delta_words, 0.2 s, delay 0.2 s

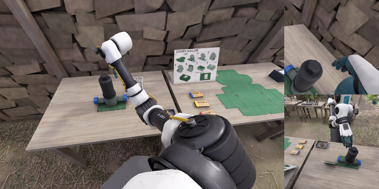R -169 400 553, -11 99 -5, -47 -1 88, 96, tips 15 -12 123, 22 106 124, 4 106 125, -13 107 121, -27 101 104. Head -45 47. Camera 737, 0 74 67, 100 0 0

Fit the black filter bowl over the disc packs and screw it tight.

R right 76 up 14 near 20 tipnear 3 cw 8 tipleft 7t500501501i501500500m500500500r500500500l500503499 E501500
